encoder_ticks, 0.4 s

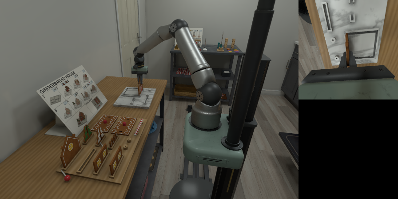R joints 54 40 20 86 -15 57 -121, 486 -373 107, 0 1 -100, 100 3 0, 6. Torso joints 520. Base. Camera 141 827 620, 20 -86 -47, -98 -22 -2
2657,2504,2278,3029,1878,2696,670,6,520,0,0,2048

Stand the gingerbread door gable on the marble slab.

2657,2505,2278,3029,1878,2695,670,23,520,0,0,2048
